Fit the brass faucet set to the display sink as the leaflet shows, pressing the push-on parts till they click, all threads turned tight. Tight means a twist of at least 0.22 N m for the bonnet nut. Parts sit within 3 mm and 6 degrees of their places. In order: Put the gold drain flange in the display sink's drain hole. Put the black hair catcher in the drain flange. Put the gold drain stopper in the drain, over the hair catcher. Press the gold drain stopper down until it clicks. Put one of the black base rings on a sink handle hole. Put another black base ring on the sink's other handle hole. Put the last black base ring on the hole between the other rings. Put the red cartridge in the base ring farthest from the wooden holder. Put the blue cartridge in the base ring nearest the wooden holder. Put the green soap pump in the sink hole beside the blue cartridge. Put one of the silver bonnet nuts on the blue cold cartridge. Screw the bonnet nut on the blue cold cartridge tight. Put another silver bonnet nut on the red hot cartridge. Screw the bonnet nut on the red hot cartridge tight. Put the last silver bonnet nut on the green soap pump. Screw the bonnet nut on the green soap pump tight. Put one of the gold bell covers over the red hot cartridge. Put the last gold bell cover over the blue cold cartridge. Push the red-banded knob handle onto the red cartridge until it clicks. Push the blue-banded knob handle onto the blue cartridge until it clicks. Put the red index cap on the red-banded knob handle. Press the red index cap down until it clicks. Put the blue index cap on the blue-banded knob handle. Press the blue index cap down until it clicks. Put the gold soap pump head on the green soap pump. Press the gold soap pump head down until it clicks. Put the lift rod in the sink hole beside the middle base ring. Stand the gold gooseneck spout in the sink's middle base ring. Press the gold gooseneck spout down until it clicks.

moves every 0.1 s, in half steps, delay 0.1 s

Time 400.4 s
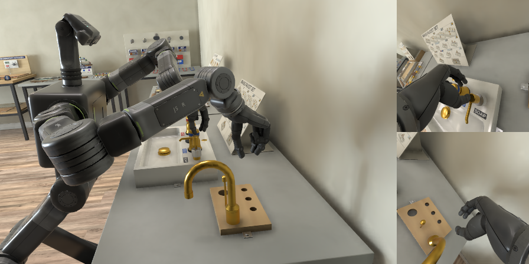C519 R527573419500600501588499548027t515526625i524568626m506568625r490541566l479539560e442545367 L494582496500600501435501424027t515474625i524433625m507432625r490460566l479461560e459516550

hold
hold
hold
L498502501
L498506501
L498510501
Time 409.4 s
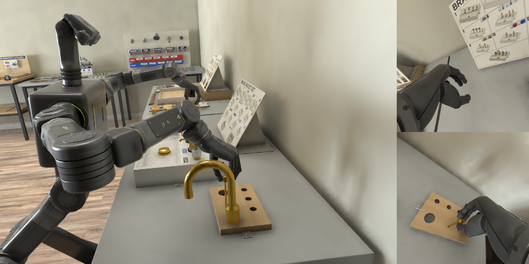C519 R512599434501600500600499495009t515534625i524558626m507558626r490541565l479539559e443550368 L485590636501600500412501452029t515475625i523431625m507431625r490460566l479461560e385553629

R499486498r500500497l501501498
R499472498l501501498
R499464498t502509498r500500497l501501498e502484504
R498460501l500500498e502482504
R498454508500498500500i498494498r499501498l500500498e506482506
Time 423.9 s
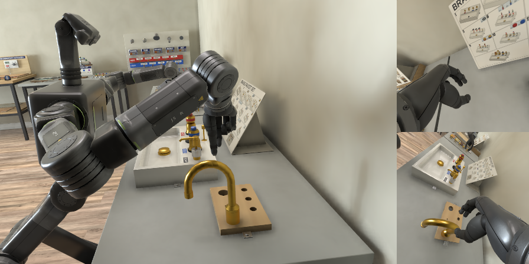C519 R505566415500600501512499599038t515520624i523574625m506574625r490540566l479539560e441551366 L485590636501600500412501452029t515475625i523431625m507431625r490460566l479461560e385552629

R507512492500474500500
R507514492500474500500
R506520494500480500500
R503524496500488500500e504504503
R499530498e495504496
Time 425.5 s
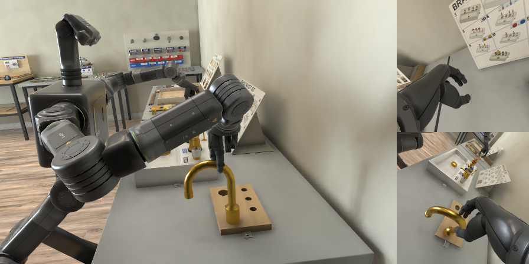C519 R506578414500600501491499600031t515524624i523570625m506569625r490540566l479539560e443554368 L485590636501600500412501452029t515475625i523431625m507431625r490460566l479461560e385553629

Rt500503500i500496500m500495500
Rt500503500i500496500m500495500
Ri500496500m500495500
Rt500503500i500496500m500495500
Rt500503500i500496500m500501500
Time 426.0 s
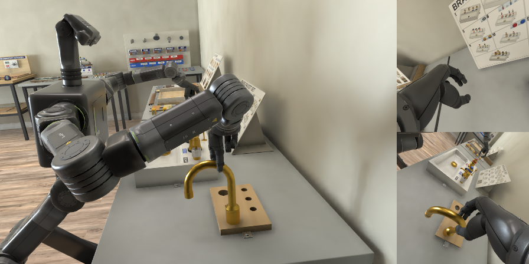C519 R506578414500600501491499600021t515527624i523564625m506563626r490540566l479539560e444554368 L485590636501600500412501452029t515475625i523431625m507431625r490460566l479461560e385553629

Rt500503500i500496500
Rt500499500i501500500m500498499
Rt501511497i499494498m500491497r500500499l500500499
Rt502524491i498488495m499485494r500500497l500500497
Rt503533486i497484494m499483492
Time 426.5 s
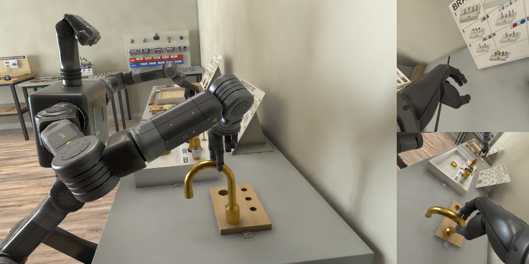C519 R507578414500600501491499600016t515530624i524562625m506561625r490540566l479539559e444554368 L485590636501600500412501452029t515475625i523431625m507431625r490460566l479461560e385553629

Rr500500497
R499496498i498484494m500483492r500500497l501501497
R499486498r500500497
R499474498r500500497
R497462499r500500497l500500498
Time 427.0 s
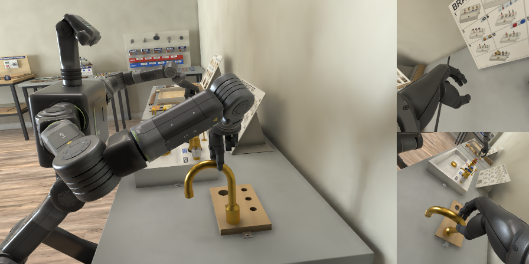C519 R507577413499600501491499600014t515531624i525561625m508561625r490540561l479540555e444554368 L486590636500600500412501452029t515475625i523431625m507431625r490460566l479461560e385553629

R496458500
R496458500i496485494r500501498l500500498
R498460501
R498454501
R496454502t504532486r499501499l500501499
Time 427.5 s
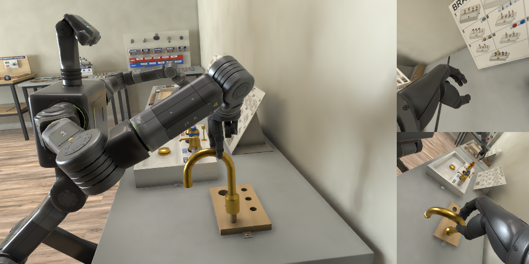C519 R507568413500600501491499600014t515531624i523561625m508560625r491541558l479540552e446552369 L486590636501600500412501452029t515475625i523431625m507431625r490460566l479461560e385553629

R496450505
R493444513
R490436528r500501499l500501499e519470517
R486432542e517466518
R484436559
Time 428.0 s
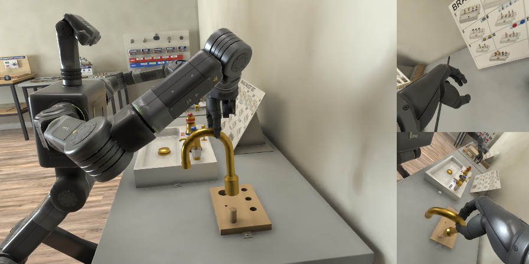C519 R506555417500600501491499600014t516531624i523561625m508560625r490542557l478541551e449547372 L486590636501600500412501452029t515475625i523431625m507431625r490460566l479461560e385553629

R479446571
R478456580
R477466583
R476472586e520480523
R474478587
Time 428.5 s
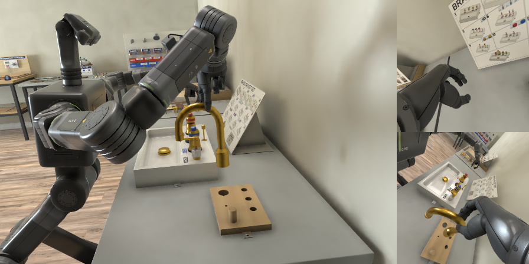C519 R501544437500600501491499600014t516531624i523561625m508560625r490542556l478542551e455541378 L486590636500600500412501452029t515475625i523431625m507431625r490460566l479461560e385552629

R474480587
R475482584
R475482584
R474482587
R474482587e523478542
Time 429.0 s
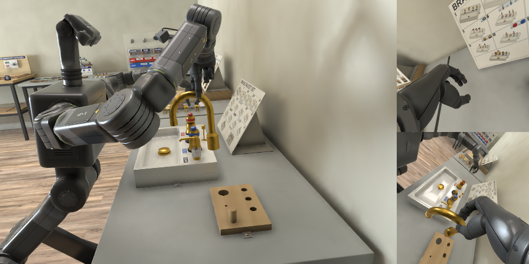C519 R495541460500600500491500600014t516531624i523561625m508560625r490542556l478542551e461537386 L486590636501600500412501452029t515475625i523431625m507431625r490460566l479461560e385553629

R474482587i498486495m497482491r500501499e523474547
R474482587e523474551
R475482584e523476556
R477482583i498484494m502486493e519474556
R477482583e518476558
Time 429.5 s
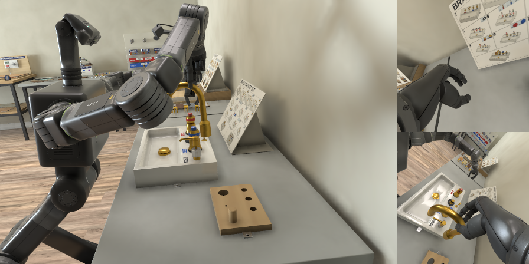C519 R489537484500600500491500600013t518531624i523562626m502557624r490543556l478542551e467531399 L486591636501600500412501452029t515475625i523431625m507431625r490460566l479461560e385552629

R476482586e517474564
R474480587t500531486e514474568
R475484584e511474569
R474482587e507474571
R476486586t499531486e504478571
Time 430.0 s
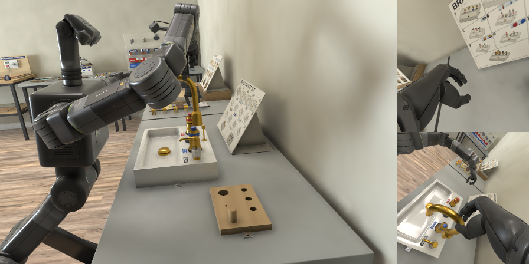C519 R484534507500600501491499600014t518531624i523562626m505559625r490543556l478542551e471525416 L486591636501600500412501452029t515475625i523431625m507431625r490460566l479461560e385553629

R476492586e503480576
R475504584e501486572
R475514580e500492566
R480528568t498531486e502504554
R485538552e504514537
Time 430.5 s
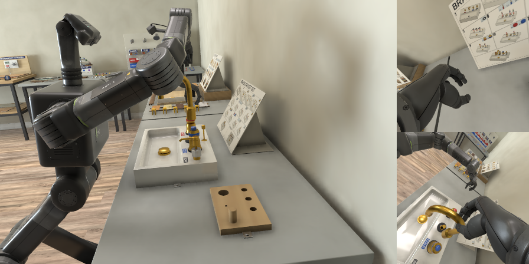C519 R478536530500600500491500600014t517532624i523562626m505559625r490543556l478542551e472521434 L486590636501600500412501452029t515475625i523431625m507431625r490460566l479461560e385553629

R489542531e507518526
R491540516e507518512
R494528506e505512504
R497516499i498485494m500484492
R496508497
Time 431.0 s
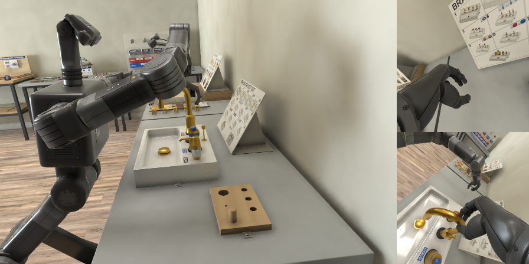C519 R477547537500600501491499600014t514532624i523561625m506560625r490543556l478542551e474525439 L486590636501600500412501452029t515475625i523431625m507431625r490460566l479461560e385553629

R498504496
R499498498
Rt502530487m498482491
hold
hold
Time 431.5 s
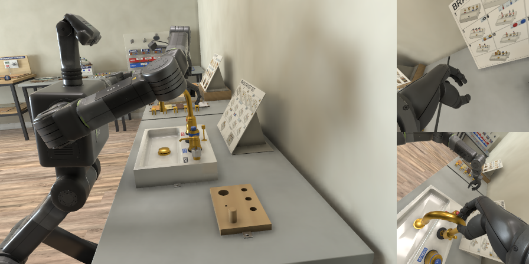C519 R477549537500600501491499600014t513532624i523560625m507561625r490543556l478542551e474526439 L486590636501600500412501452029t515475625i523431625m507431625r490460566l479461560e385553629

hold
Rt504530487
R497492495
hold
R495494496
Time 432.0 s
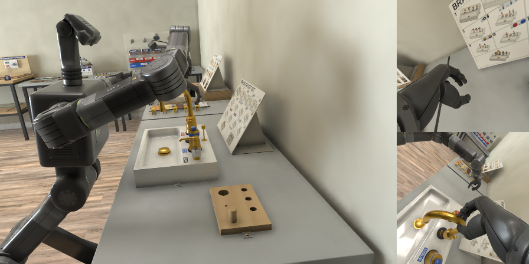C519 R477549537500600501491499600014t514532624i523561625m507561625r490543556l478542551e474526439 L486590636501600500412501452029t515475625i523431625m507431625r490460566l479461560e385553629

R495494496
hold
hold
hold
hold
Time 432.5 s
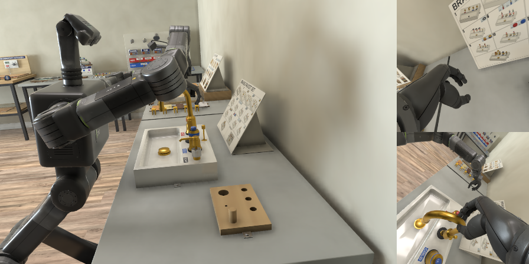C519 R476549536500600501491499600014t514532624i523561625m507561625r490543556l478542551e474526438 L486590636501600500412501452029t515475625i523431625m507431625r490460566l479461560e385553629

Rt505531486m498482490
hold
hold
R499496498m502485492
R499498498501504502500t502531486m503486493
R499498498502506504500
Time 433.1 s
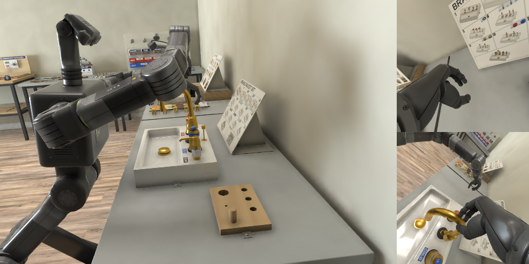C519 R476549536500600501491499600013t516531624i523561625m503559624r490543556l478542551e474526438 L486590636501600500412501452029t515475625i523431625m507431625r490460566l479461560e385553629

R499498498
R501498497504504503500m499483491
R500500500504506503500
R500498500502506504500
R499498498502506504500
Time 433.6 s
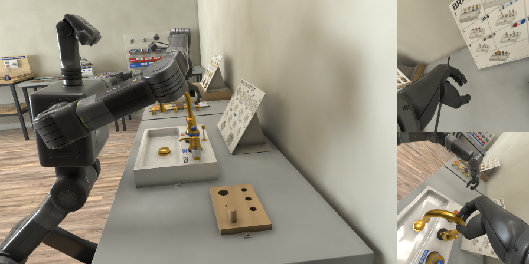C519 R477550537498600503496497600014t516532624i523561625m506560625r490543556l478542551e475527437 L486590636501600500412501452029t515475625i523431625m507431625r490460566l479461560e385553629

R499498498502506504500
R501500497504506503500
R501500497
R501500497501504502500
R499498498501504502500
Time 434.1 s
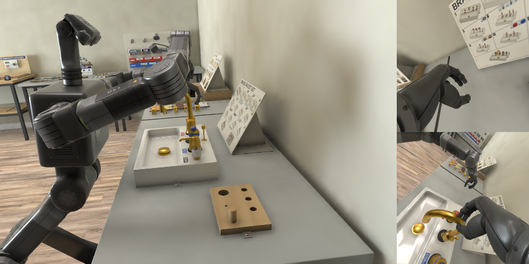C519 R477551537495600506501495600014t515532624i523561625m506560625r490543556l478542551e475528436 L486590636501600500412501452029t515475625i523431625m507431625r490460566l479461560e385553629

R499498498
R498500496
R498500496
R498504496
R499508498
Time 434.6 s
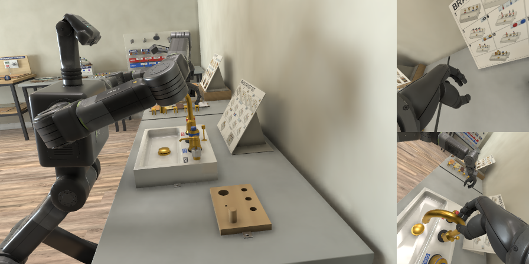C519 R478552537495600506503494600014t515532624i523561625m506559625r490543556l478542551e475529436 L485590636501600500412501452029t515475625i523431625m507431625r490460566l479461560e385553629

R499494498
hold
hold
hold
hold
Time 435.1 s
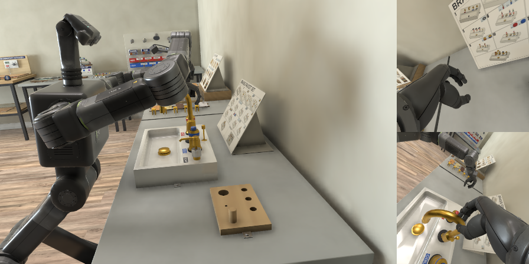C519 R478552537495600506503494600014t515532624i523561625m506559625r490543556l478542551e475529436 L486591636500600500412500452029t515475625i523431625m507431625r490460566l479461560e385553629

hold
hold
R498496496
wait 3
Rt501531487i498486495m499484492
hold
R498494496503500501500
hold
R498496496505500502500
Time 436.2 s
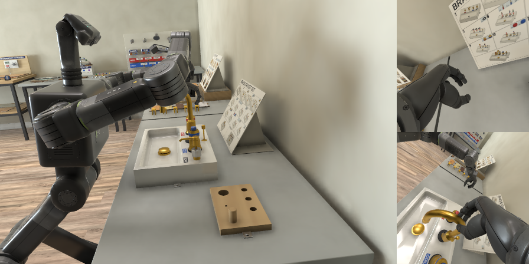C519 R478552537495600506503494600013t514532624i523561625m504559625r490543556l478542551e475529436 L485590636501600500412501452029t515475625i523431625m507431625r490460566l479461560e385553629

R496496497505500502500
R496494497505500502500
R497494499505500502500
R499496498504500500500
R498498496
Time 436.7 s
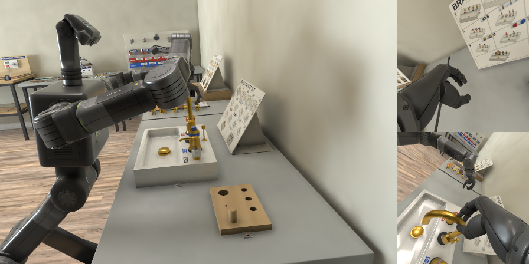C519 R477552537493599511503490599013t514532624i523562625m504559625r490543556l478542551e476531434 L486590636501600500412501452029t515475625i523431625m507431625r490460566l479461560e385553629

R498500496
R498502496
R499506498
R499494498
hold
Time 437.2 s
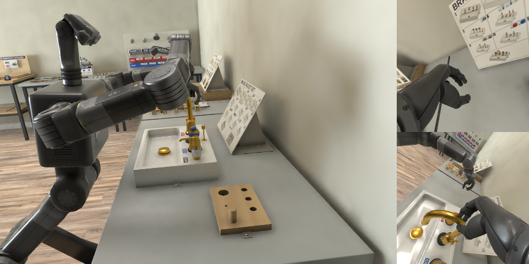C519 R477552537494599512503488599013t514532624i523562625m504560625r490543556l478542551e476531433 L485590636501600500412501452029t515475625i523431625m507431625r490460566l479461560e385553629

Rt501530487i498484494
hold
hold
hold
hold
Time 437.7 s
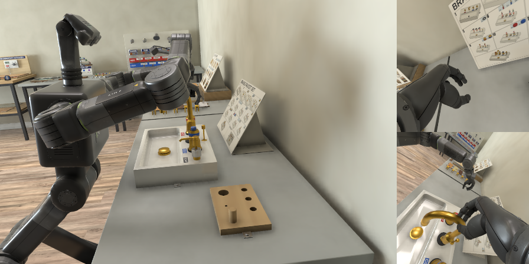C519 R477552537494599511503489599013t513532624i524561625m504560625r490543556l478542551e476531434 L486590636501600500412501452029t515475625i523431625m507431625r490460566l479461560e385553629

hold
hold
R498496496503500501500
R498496496504502500500
R498494496504504500500
R498494496505504502500t503530487i497485494
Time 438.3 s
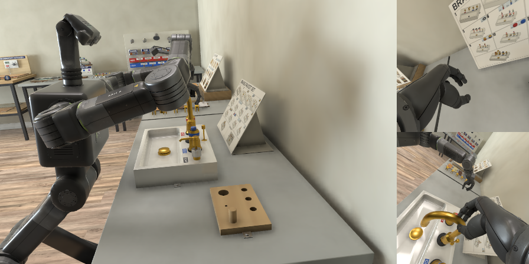C519 R477552537494599513503487599013t513532624i524561625m504560625r490543556l478542551e476531433 L486590636501600500412501452029t515475625i523431625m507431625r490460566l479461560e385553629

R498494496505504502500
R498494496505504502500
R496496497
R496498497
R498500496
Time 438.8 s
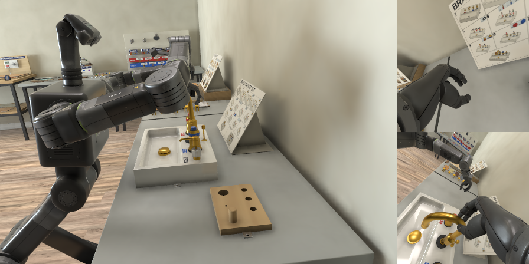C519 R477552538493598517507483598013t513532624i523561625m504560625r490543556l478542551e476532431 L486590636501600500412501452029t515475625i523431625m507431625r490460566l479461560e385553629

R500502496
R500506496t505529487
R499494498
R499494498
hold
